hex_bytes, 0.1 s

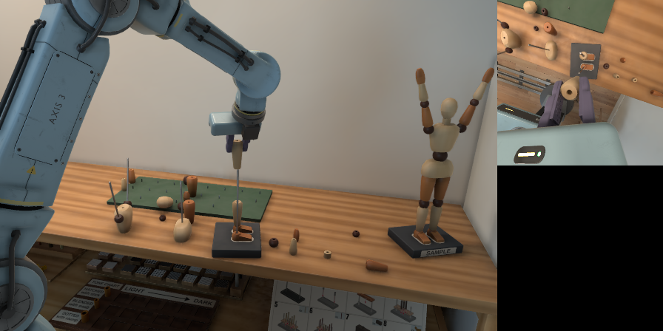R -9 274 882, -13 88 46, 96 0 27, 24. Camera 541, 1 34 94, 100 -2 0

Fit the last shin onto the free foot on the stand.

81B813818800800800CE2
